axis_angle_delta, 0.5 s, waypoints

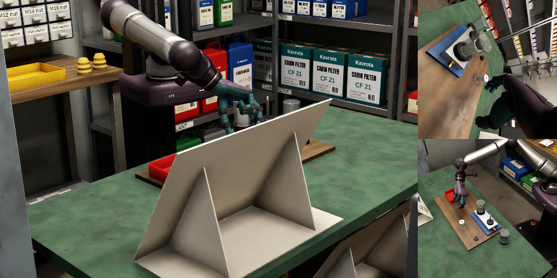R 680 -108 114, 45 2 -89, -2 100 1, 67, tips 15 6 124, 24 87 125, 6 88 125, -10 41 66, -21 40 59. Base. Camera 1927 -962 629, -81 49 -34, 53 85 -3

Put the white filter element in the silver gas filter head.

position: 1.6 11.3 -1.5; rotation: -0.01 -0.11 0.99 14.0; thumb: 0.0 0.0 0.0; index: 0.0 0.0 0.0; middle: 0.0 0.0 0.0; ring: 0.0 0.0 0.1; little: 0.0 0.0 0.0
base: 0.0 0.0 0.0
